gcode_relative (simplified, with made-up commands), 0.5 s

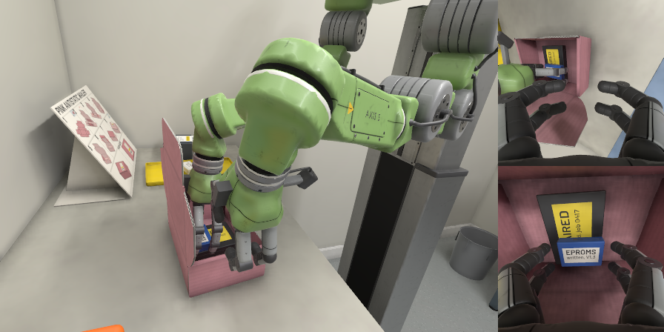R 562 146 47, 14 2 -99, -16 99 0, 91, tips 18 -54 146, 18 53 147, -18 53 147, -18 -53 147. L 516 301 150, 6 -43 -90, -14 89 -43, 43, tips 19 30 130, 18 -29 130, -18 -29 131, -18 29 131. Base. Camera 598 630 410, -26 -89 -39, -97 25 7

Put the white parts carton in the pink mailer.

T1 G91 G1 X-10.6 Y-9.3 Z56.5 A0.0 B0.0 C0.0 S90.3
T2 G91 G1 X0.0 Y0.0 Z0.0 A0.0 B0.0 C0.0 S42.6
